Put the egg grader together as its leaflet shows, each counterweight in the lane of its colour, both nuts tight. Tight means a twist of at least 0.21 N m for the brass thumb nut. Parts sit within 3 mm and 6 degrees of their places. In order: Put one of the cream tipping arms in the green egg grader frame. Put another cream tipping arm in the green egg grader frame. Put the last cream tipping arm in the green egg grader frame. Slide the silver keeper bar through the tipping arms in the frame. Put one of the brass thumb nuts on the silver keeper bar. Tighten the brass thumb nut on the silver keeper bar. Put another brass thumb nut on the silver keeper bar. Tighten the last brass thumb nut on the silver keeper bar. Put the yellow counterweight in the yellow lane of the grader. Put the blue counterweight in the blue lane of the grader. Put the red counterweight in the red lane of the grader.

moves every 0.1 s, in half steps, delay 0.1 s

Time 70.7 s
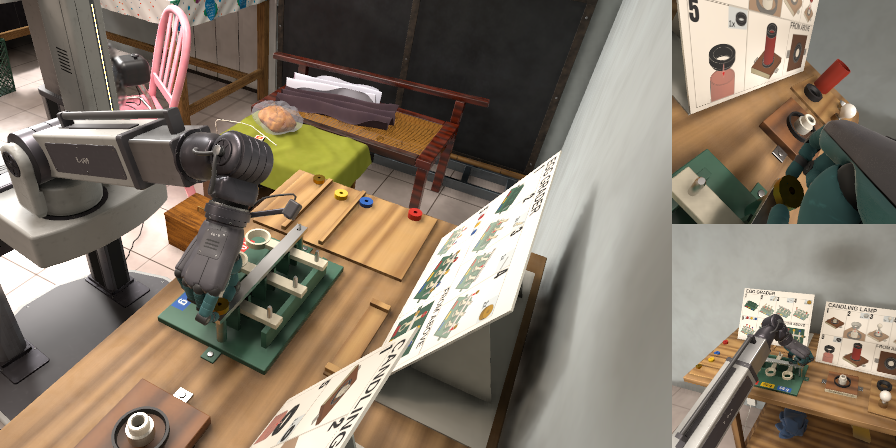C538 R476647381500600500468500405012t517525604i517571605m507533571r492528566l483531557e462605422

Rt498490503i498510502m500502511l500500509
Rt498489506i498510507m500503510l500500505
Rt499488512i499510512m500503507r499501503l500501505
Rt500490513i500510514m500502505r499501503
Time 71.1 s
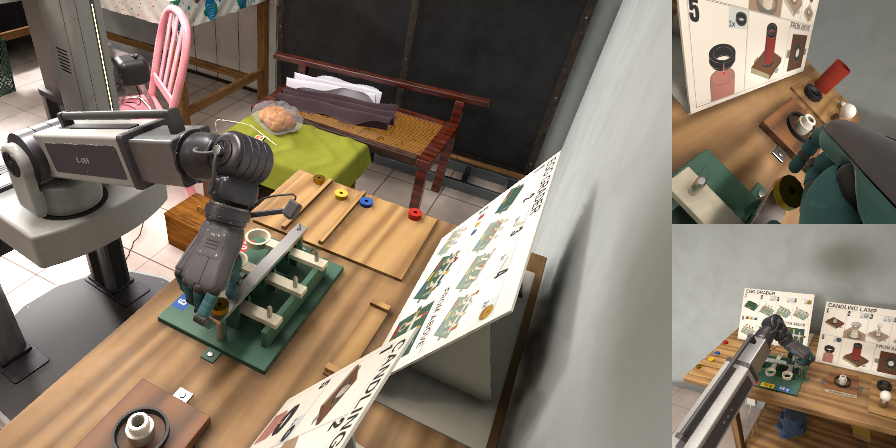C538 R476646381500600500468500405030t515514610i515584612m507535584r492530572l482531564e462605422

Rt497487512
Rt498483509r500501503l500501502
Rt495482505i500503500r500501503l500501502
Rt499479503i500502500l500501502
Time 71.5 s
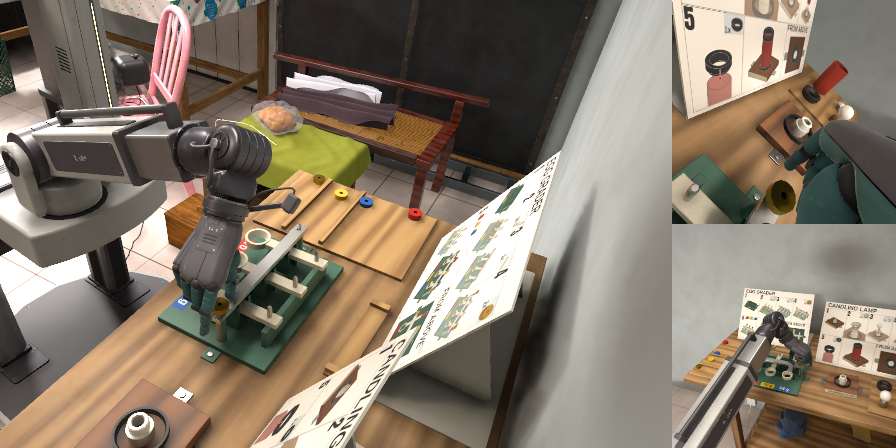C538 R475644380500600501468501405033t515516621i515591622m507536586r491531576l482532567e462602421

Rt497479501l500500504
Rt500476500
Rt502475499l500500501
R503522503t502473499l500500501
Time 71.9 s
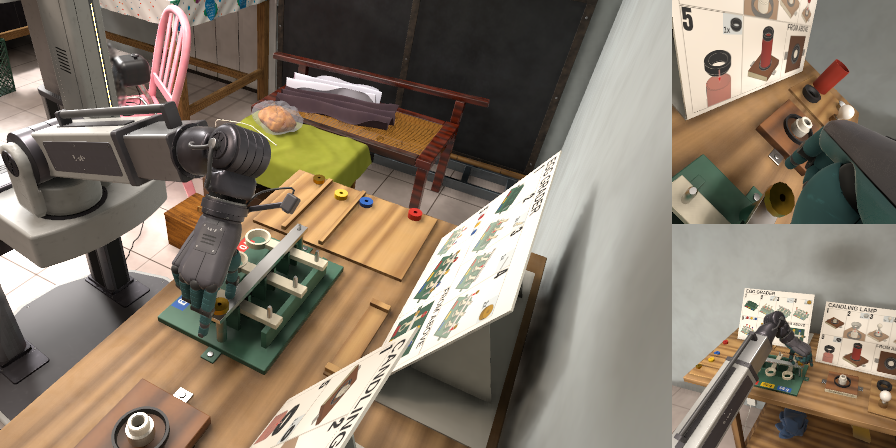C538 R475644380501600502468502405038t516511621i515593622m507536586r491532578l482532570e462602420

R503514503t502474498
R502502499t503478498
R498492494t503489498
R493484488t499505501
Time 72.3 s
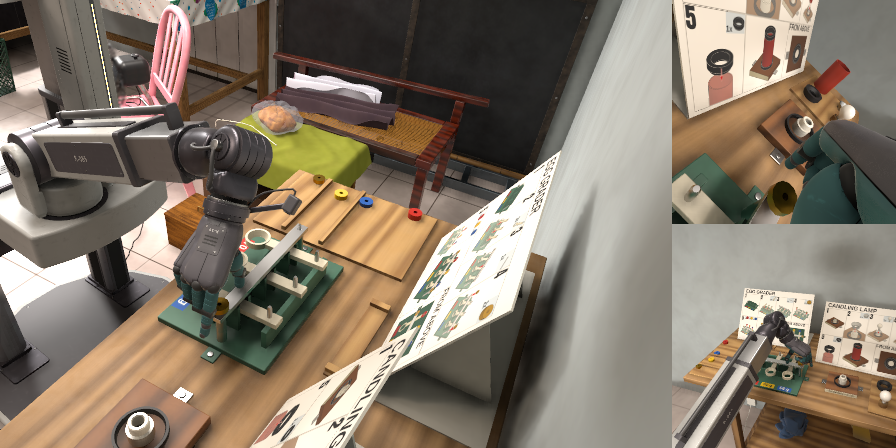C538 R475643380500600501468501405063t518486619i515593622m507536586r491532578l482532570e462602421

R493488483t497513502
R495496483t497514502
R493500483t499510501
R495502481
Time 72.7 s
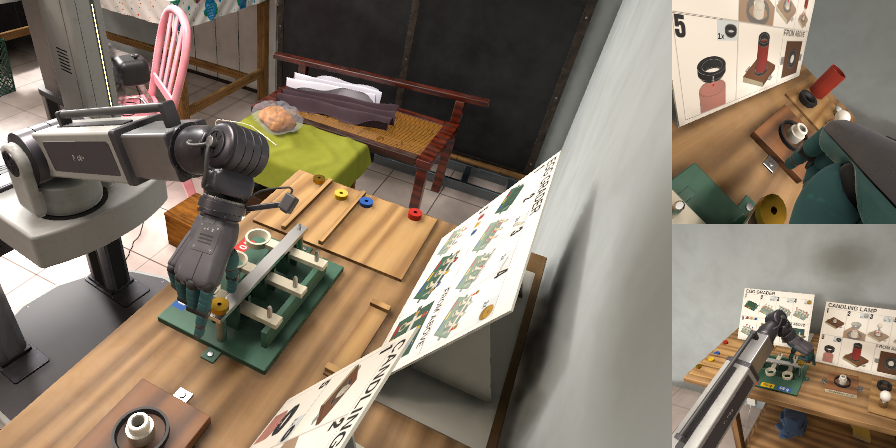C538 R474642377500600500468500405049t515500622i515593622m507536586r491532578l482532570e461601418

R508500465t500502500
R517500450
R502502445
R479502450
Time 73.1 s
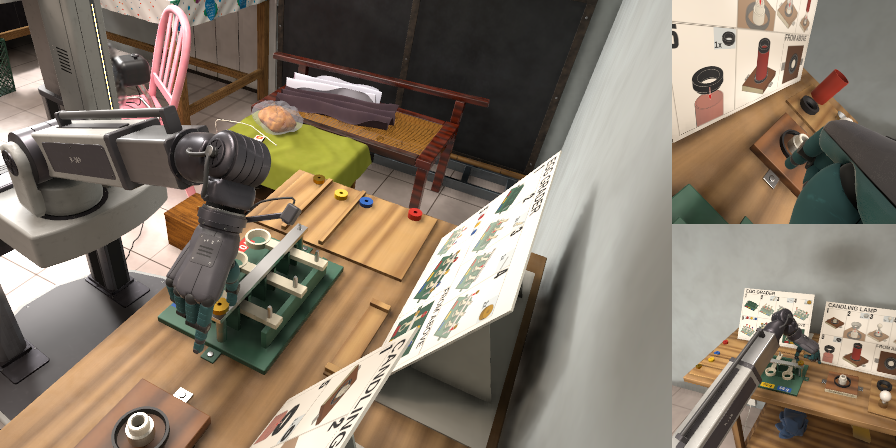C538 R476642369499600500468500405051t518499622i515593622m507536586r491532578l482532570e463601411

R458500476t496504500
R450500504499500498500t493504500
R466502533t491502500
R489502549t491497500
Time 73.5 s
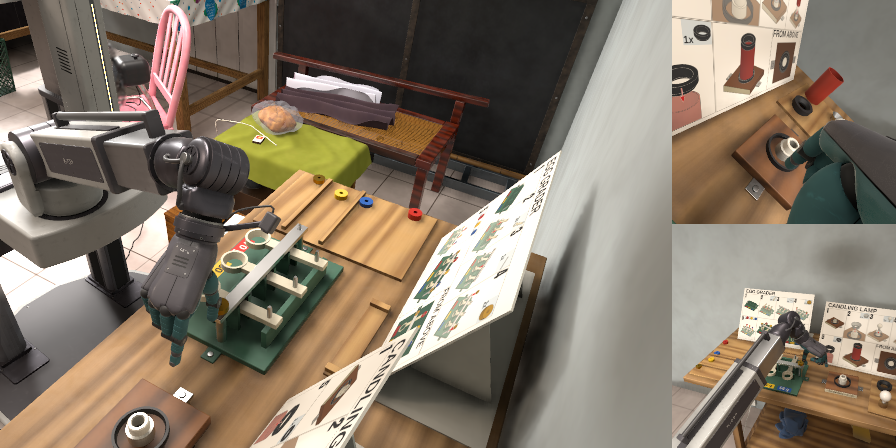C538 R468642368501600500467500405042t516508622i515593622m507536586r491532578l482532570e455601411

R521502543t495495500
R543502522t498494500
R546502491t502497500
R536502467
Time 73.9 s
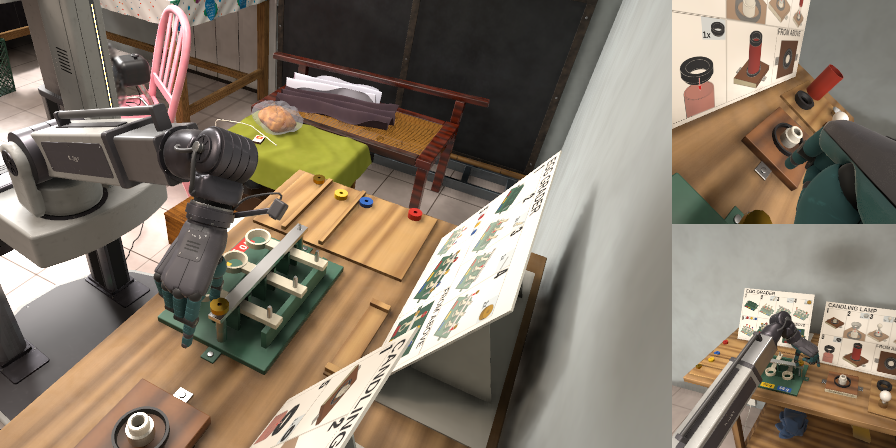C538 R474642373500600500468500405049t506500622i515593622m507536586r491532578l482532570e461601415

R509500451t510501500
R480502450t510506500
R457502472t503509500
R449500501t497507500
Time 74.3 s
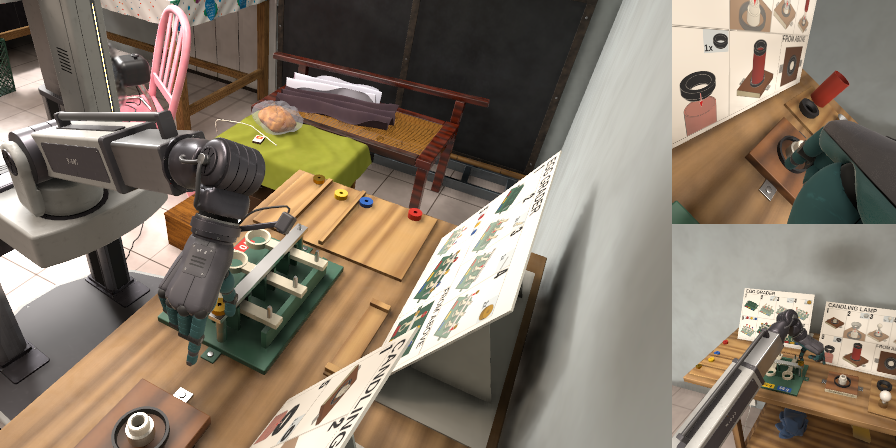C538 R472642366500600500468500405049t524501622i515593622m507536586r491532578l482532570e460601409

R465500531t494504500
R488502547t492498500
R520504541t491493499
R542504526t493487500
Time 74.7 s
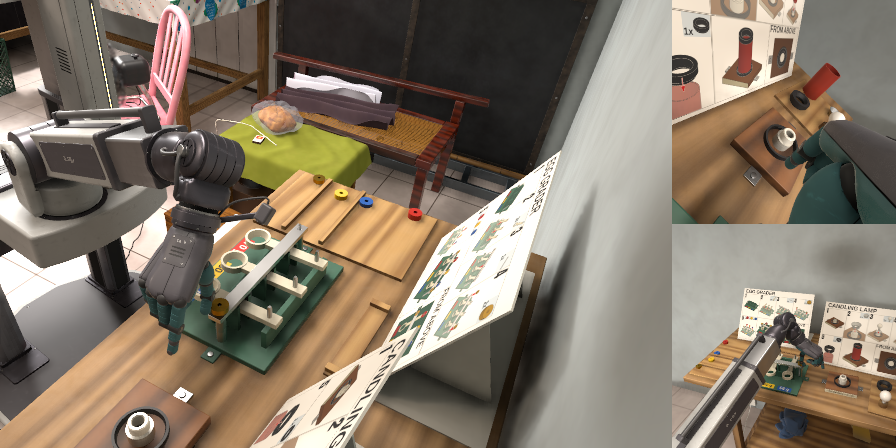C538 R468642372500600500468500405036t513513621i515593622m507536586r491532578l482532570e456601415

R549504494t499486500
R539502468t506488500
R511502451t510495500
R480502450t512503501
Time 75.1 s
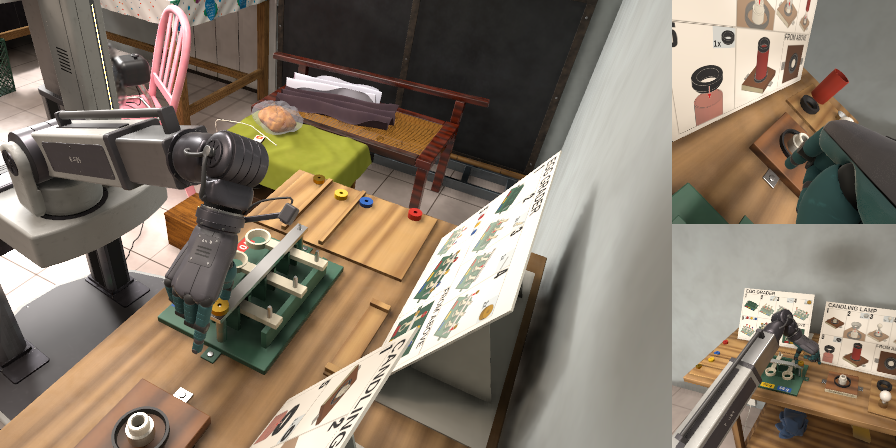C538 R476642369500600500468500405058t512491621i515593622m507536586r491532578l482532570e463601411

R459502471t506509501
R449500501t498510501
R462500530t494509500
R483500545t486506501
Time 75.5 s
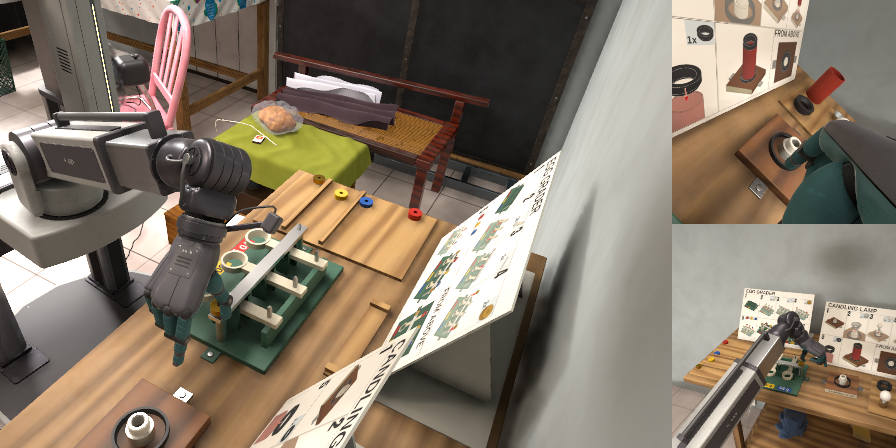C538 R468642368501600500467500406041t535508621i515593622m507536586r491532578l482532570e456601411

R515502544t484496501
R539504530t484485501
R548506501t482474501
R540506476t485465500
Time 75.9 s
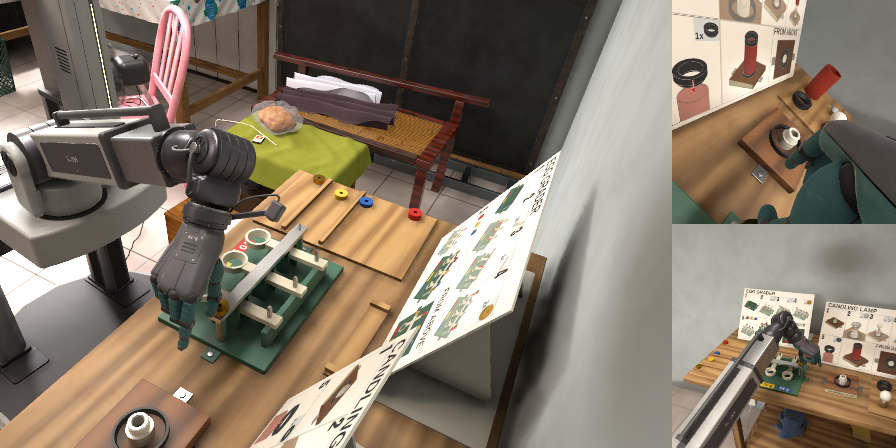C538 R473642372500600500467500406020t514529619i515593622m507536586r491532578l482532570e460601414

R516506464t489460499
R486508465t493461497
R462508485t498467495
R455508511t501476496
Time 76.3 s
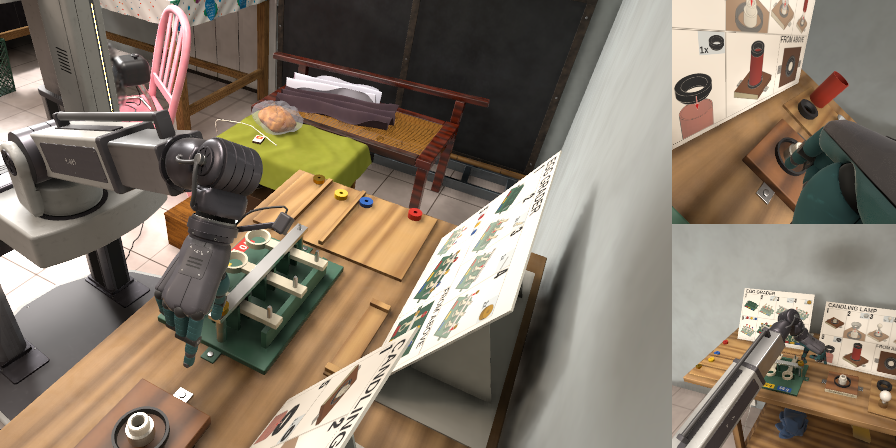C538 R472642365501600501467501405046t512503622i515593622m507536586r491532578l482532570e459600408

R468506538t498482496
R491504553t496485496
R521502543t504491497
R540502521t505507502
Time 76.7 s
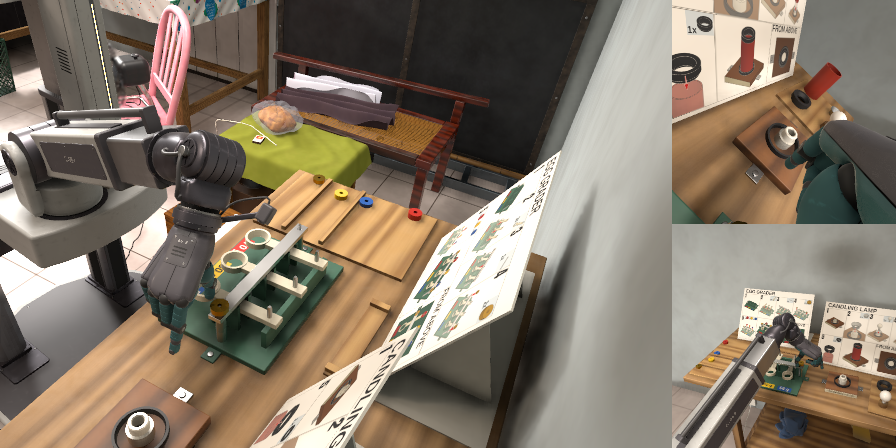C538 R469642373500600500468500405061t510489618i515593622m507536586r491532578l482532570e456602416

R545502489t504510504
R534500465t503511504
R506500455t501508502
R479500457t501508501
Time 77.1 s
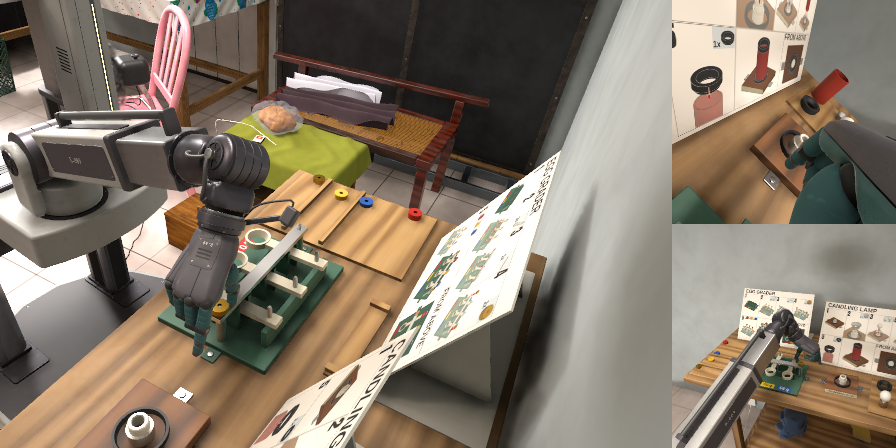C538 R476643369500600500468500405054t517496622i515593622m507536586r491532578l482532570e463601411

R456500476t498509500
R449500503t494508500
R463502532t490505500
R488502547t490499500
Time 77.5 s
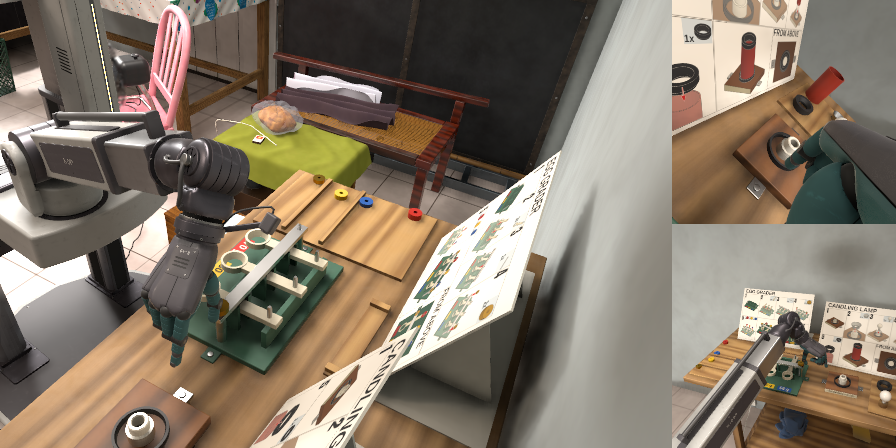C538 R468642368501600500467500405040t518510622i515593622m507536586r491532578l482532570e456601411

R520502541t493495499
R542502524t497492499
R544502491t500493500
R536502467t503494500
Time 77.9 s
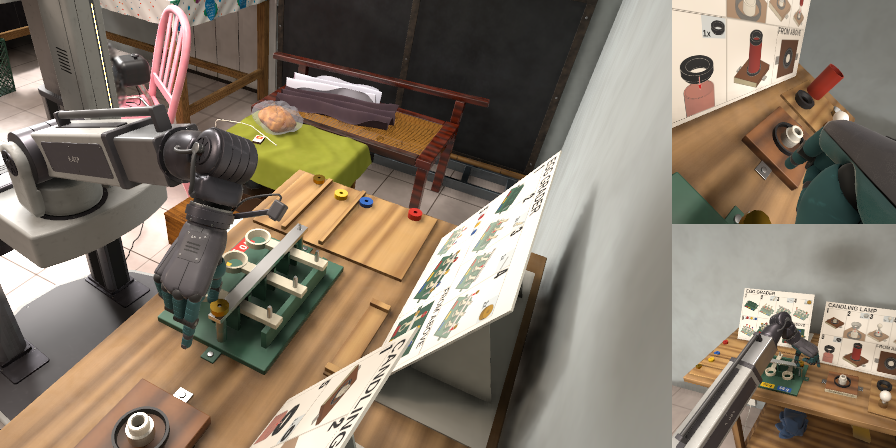C538 R473643373500600500468500405048t504502621i515593622m507536586r491532578l482532570e460601415

R509502451t506499501
R482502449t510505501
R457502467t509512501
R447500497t499514500
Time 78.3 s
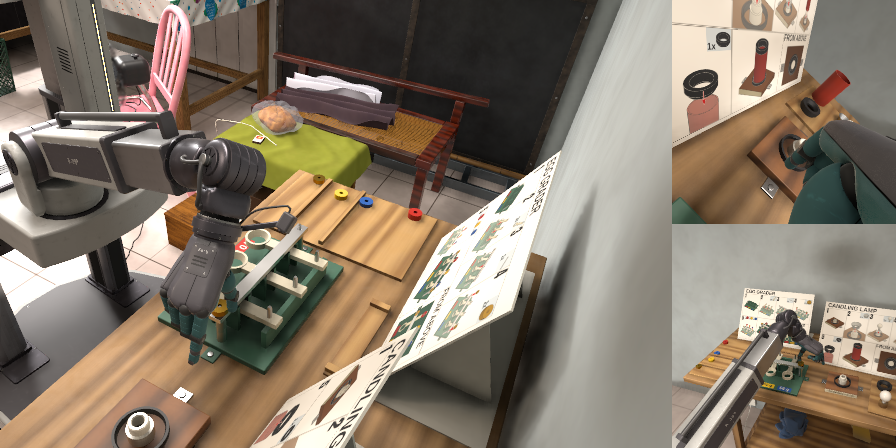C538 R473643366500600500467500405053t525496622i515593622m507536586r491532578l482532570e460601409

R460500530t494510500
R484500547
R517504545t490494500
R542504535t490487500
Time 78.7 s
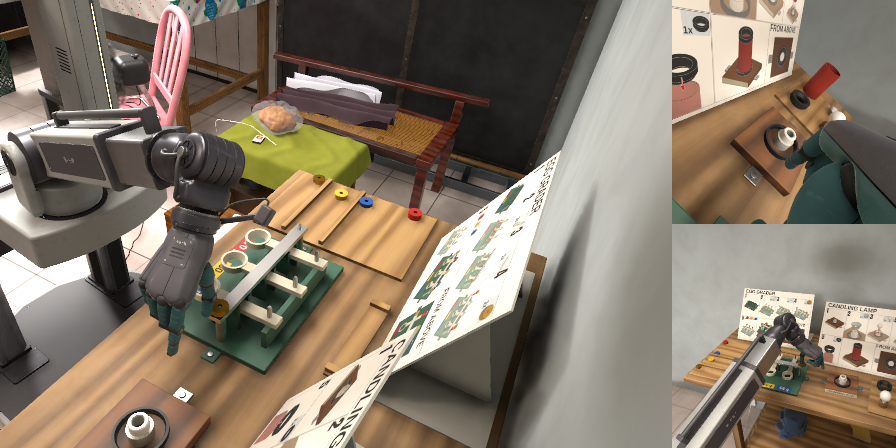C538 R468642372501600500467500406029t517520621i515593622m507536586r491532578l482532570e456601415

R540504525t494480500
R527504520t498472501
R513506512t505468501
Rt507478499
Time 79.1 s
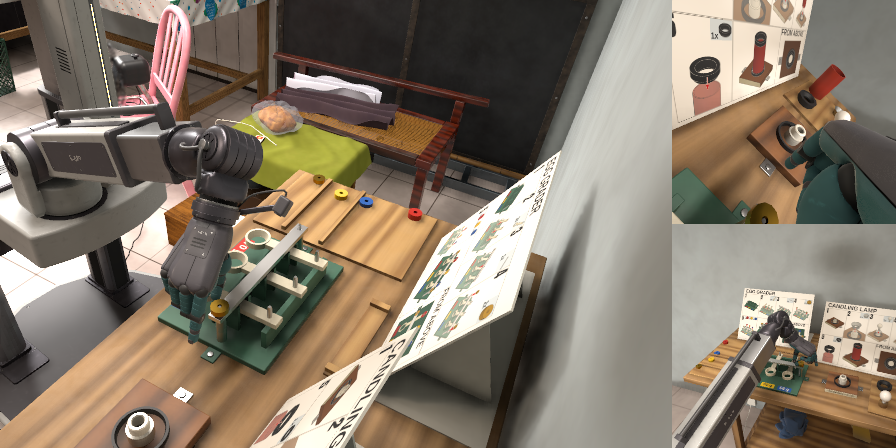C538 R474643376500600500468500405050t507500621i515593622m507536586r491532578l482532570e460602418

Rt508499501
Rt506507502
Rt504510502
hold
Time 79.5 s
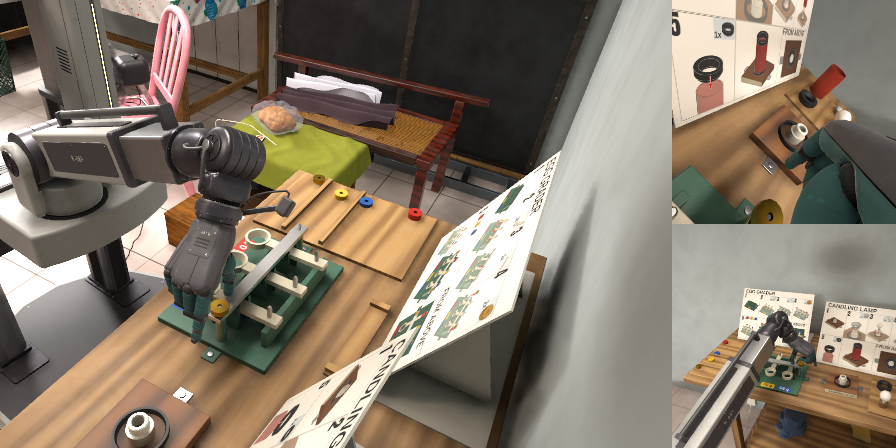C538 R474643376500600500468500405050t515499622i515593622m507536586r491532578l482532570e460602418

R499500498
R499500496
hold
hold
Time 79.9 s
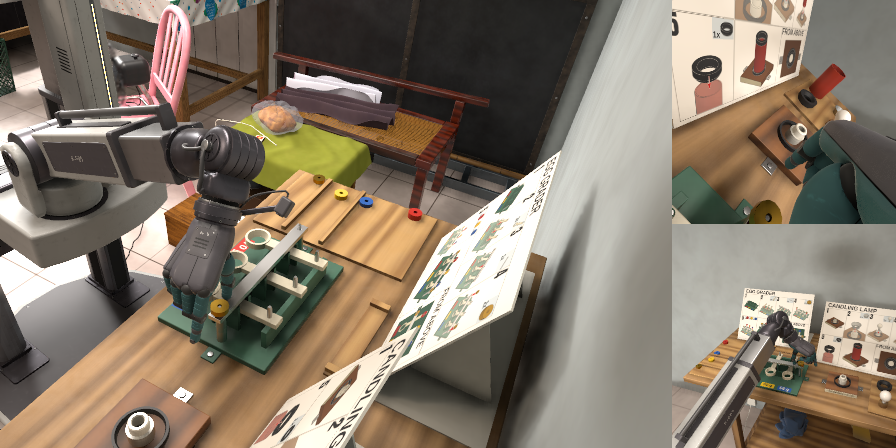C538 R473643376500600500468500405048t515502622i515593622m507536586r491532578l482532570e460602418

hold
R502500506t500502500i500497500
R504500511500494500500t500503498i500495496
R506502515500468500500t500503498i500495495
R505502513500438500500t500503496i500495492
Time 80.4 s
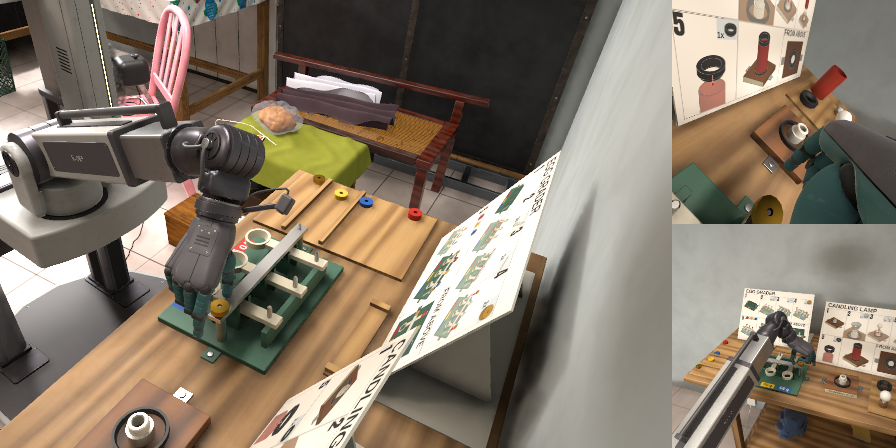C538 R474643378500600500477500403042t515505621i515588619m507536586r491532578l482532570e458602420

R504504511500422500500t500504494i500496493
R504506511500416500500t500504494i500496493
R502510506500416500500t499503495i500496493
R500510500500416500500t500505492i501496493
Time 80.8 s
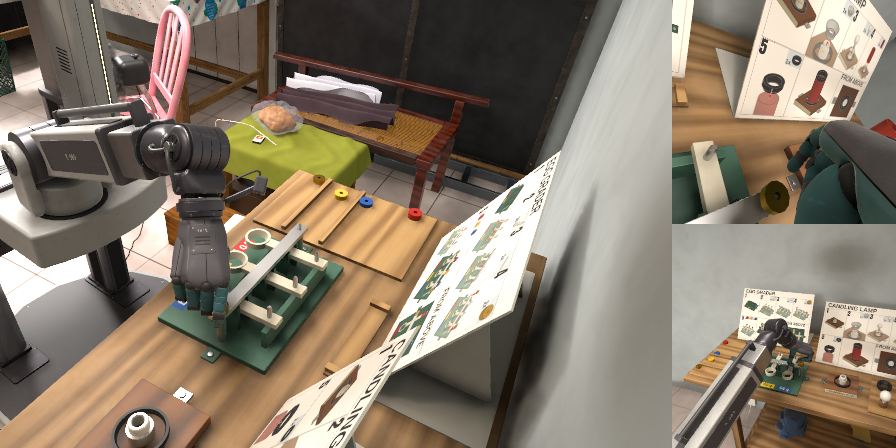C538 R475644381499600500533500406035t515509614i515582610m507536586r491532578l482532570e445604421

R500510496499418498500t501506493i501495495
R500510496501418497500t501506494i501495497
R500510496501418497500t501505497i501496499
R502508495501418497500t501505498i501495500
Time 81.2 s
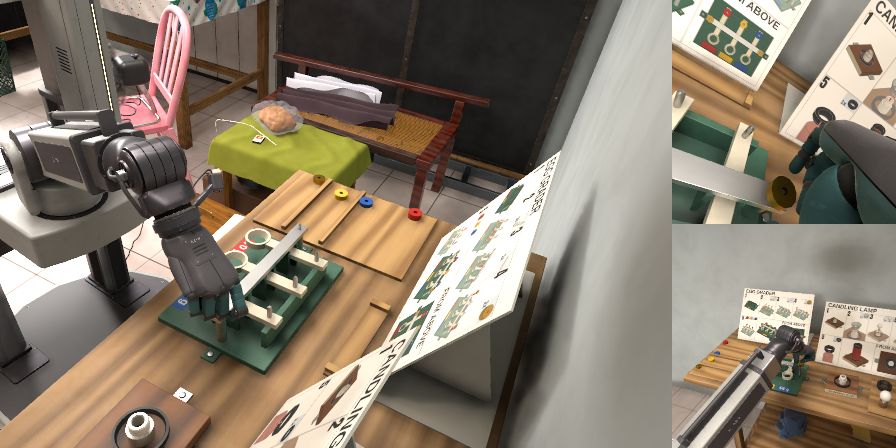C538 R475646380499600500580501440025t516517607i517576605m507536586r491532578l482532570e436605412

R502506495500420500500t501505498i501495500
R503502497500428500500i500495500
R501500497501456497500t500504498i500495500
R501500497501482497500t500504499i500495500
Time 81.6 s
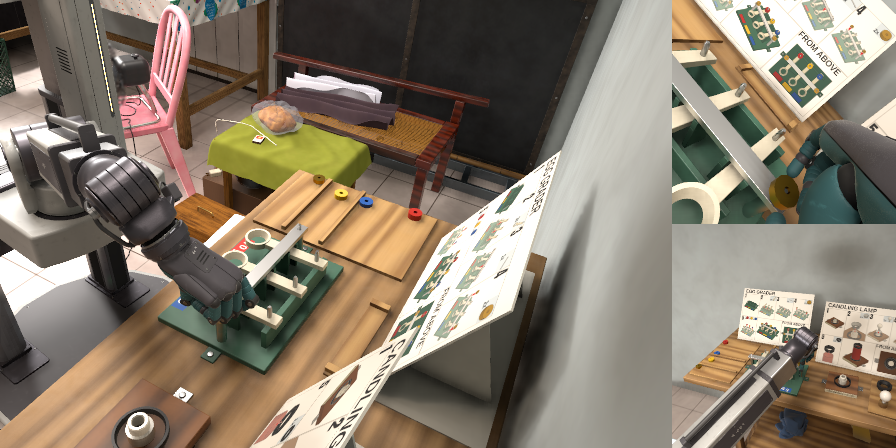C538 R475647380500600499599500483017t517522605i517570605m507536586r491532578l482532570e434605400

R501500497502496499500t501504499i501495500
Rt501504500i501495500
R499500498t501504500i500501500
Rt500504500i499501500
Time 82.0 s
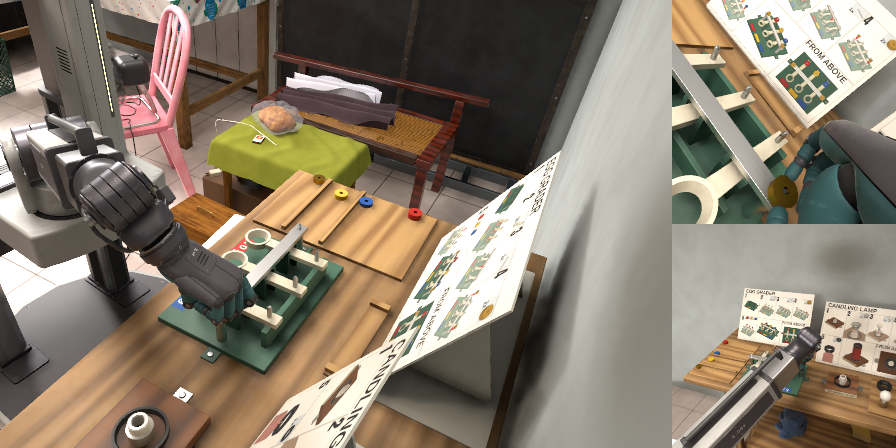C538 R475647380500600500599500485010t518527604i518567606m507536586r491532578l482532570e434605399

Rt500504500
hold
Rt500499499i500499499
R501500497500506500500t501505497i502491496m500499498r500499498l501500499
R500500500500530500500t501512494i503485492m500498496r500499496l501499496
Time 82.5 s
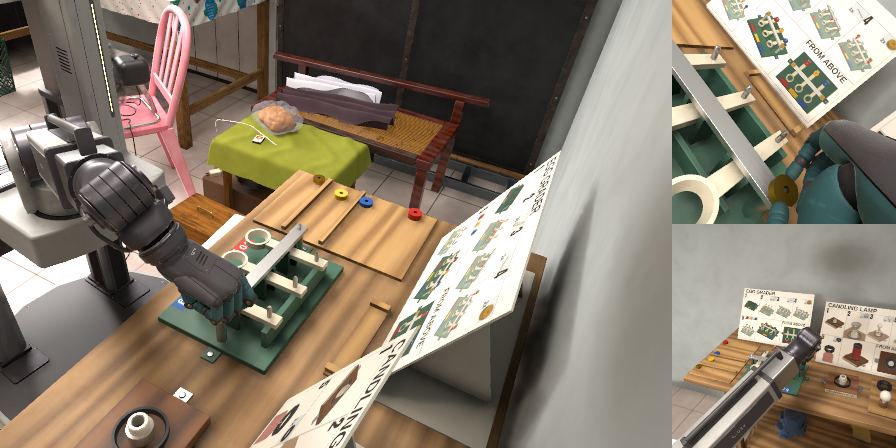C538 R475647380500600500599500484008t518529604i518567605m507536586r491531578l482532570e433605400

R498500501500558500500t502517492i504481489m500498496l502499496
R498500501500572500500t502518492i503483490m500498496r500499496l502499496
R498500501500576500500t504518492i503482490m500498496r500499496l502500496
R496500501500576500500m500499496r500499496l501499496
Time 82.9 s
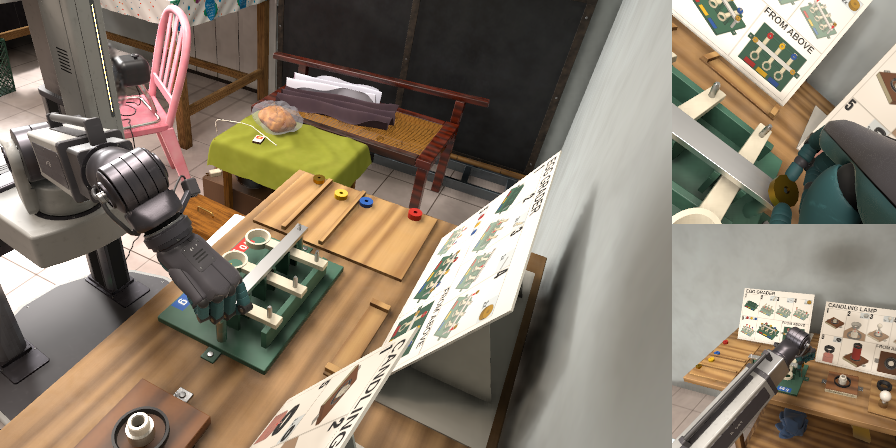C538 R475647380500600500581501442006t515529604i518566605m507534581r492530574l483531565e435606411

R500502504500576500500m500499496r500499496l501499496
R500502506498576501500m500499496r500499496l500499496
R503500507498578501500t508517491m500499496r500499496
R503500507498578501500t509517492m500499496r500499496
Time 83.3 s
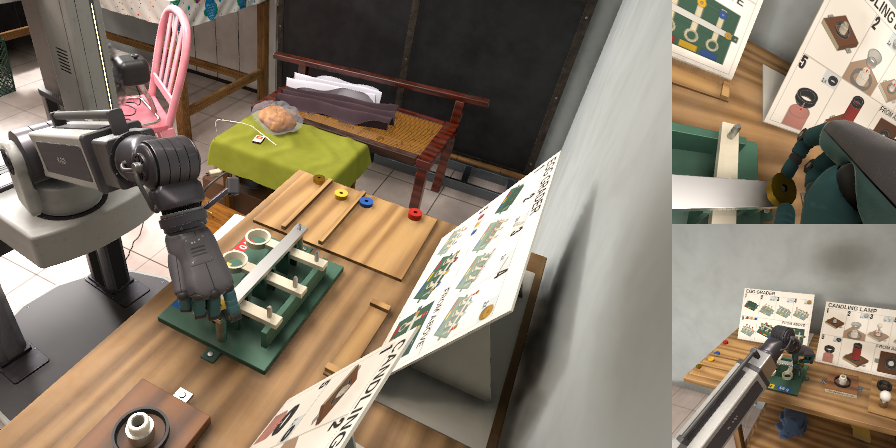C538 R474647380500600501539501408003t512531603i523566605m507532576r492529569l483530560e443606420

R502500506500572500500i499482489m500499496r500499496l501501498
R501500504500546500500
Rt510516491m500500497r500500496l500501499
Ri504483490m500501498
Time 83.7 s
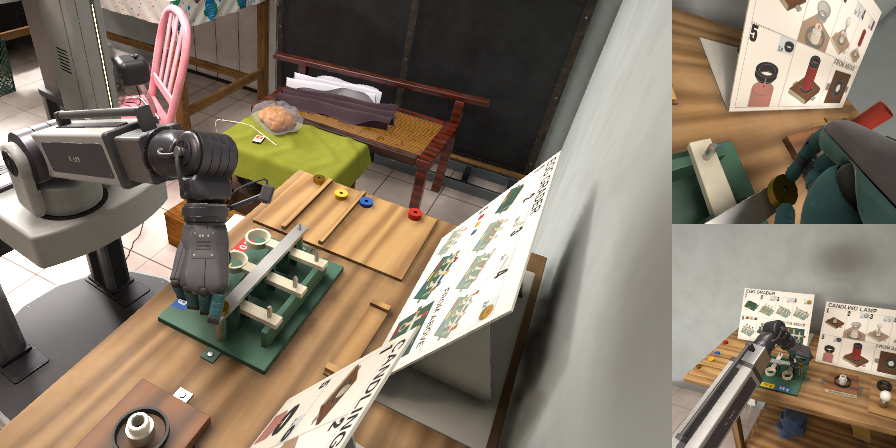C538 R475647381500600501507501400003t512531604i518566605m507531572r492528566l484531557e451605423

R499502503498502501500
Rt511517491i503482490m500501499r500501498
Ri499481489r500501498
R505502502500504500500
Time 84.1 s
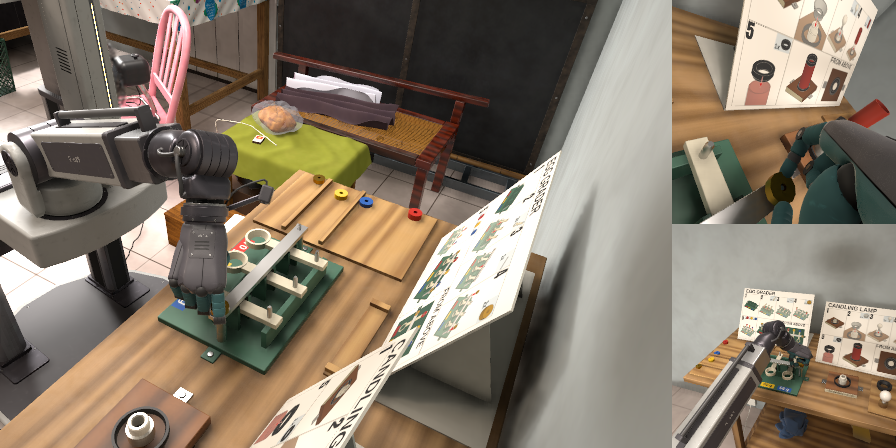C538 R474647381500600500506500400004t515531604i522566605m507533570r492529565l483531557e450606423

R506502504500524500500
R504502505500546500500t510518491i503482490
R505502507500558500500
R507502506500556500500
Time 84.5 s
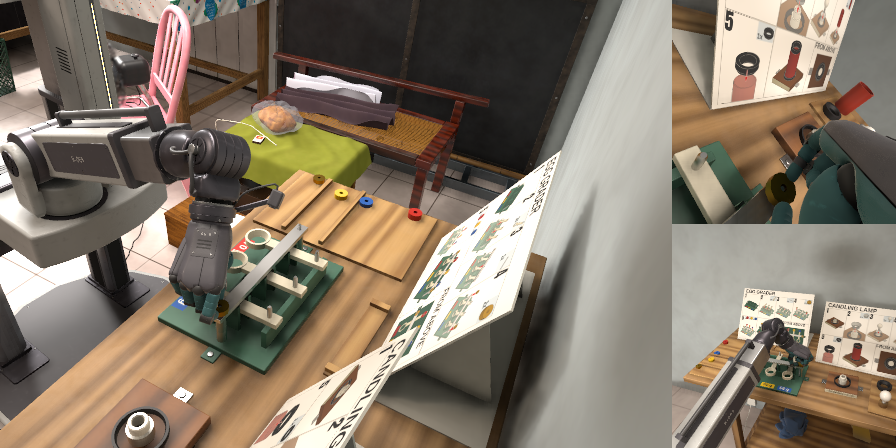C538 R474647382500600500480500402003t516531604i518566605m507533570r492529564l483531557e457605423

R511502502500536500500
R513502499501516502500t504516491i504483489
hold
R511500500
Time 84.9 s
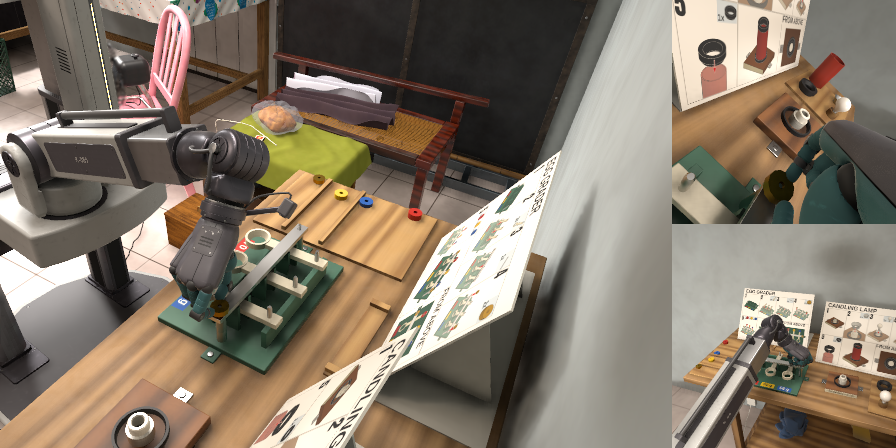C538 R474647382500600500464500407002t513532604i518565605m507533570r492529564l483531557e461605423

R509502501500502500500
R511502502500522500500
R511502502501542502500
R513502501501552502500
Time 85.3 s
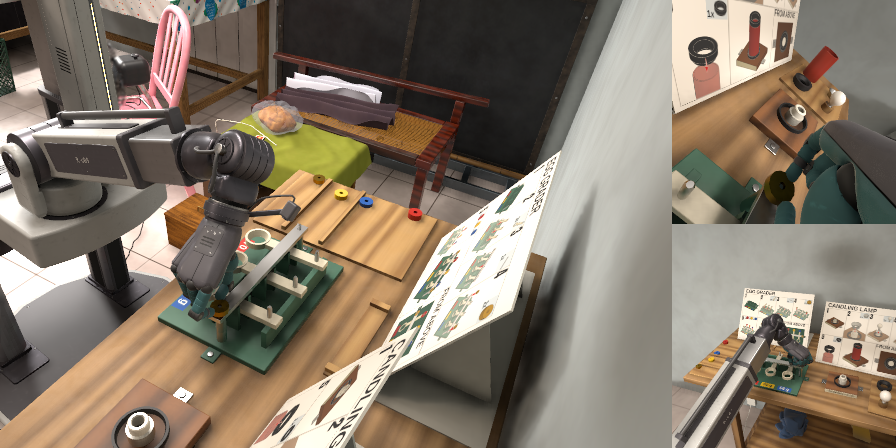C538 R474647382501600500451500413002t511532603i518566605m507533570r492529564l483531557e465605421

R511502502501552502500
R511500502501534502500t511515492i503483490
hold
hold
